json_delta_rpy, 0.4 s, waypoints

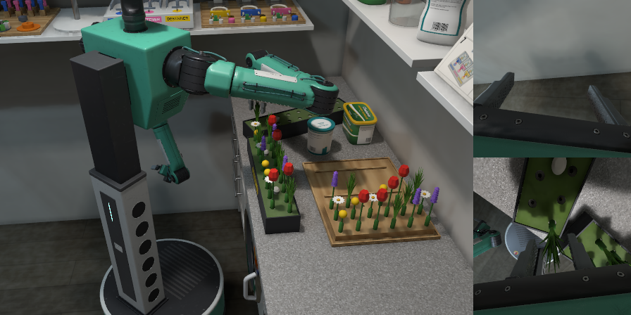R 433 -226 1072, -1 0 -100, 5 -100 0, 46. L 330 286 587, 24 86 -44, 59 -49 -64, 110. Base. Camera -894 -1175 1939, 65 52 -56, 62 -79 -2

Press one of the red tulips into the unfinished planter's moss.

{"right": {"position": {"x": -3.2, "y": -19.2, "z": 104.0}, "rotation": {"roll": 0.0, "pitch": 0.1, "yaw": 0.0}}, "left": {"position": {"x": 0.1, "y": -0.2, "z": -0.2}}}
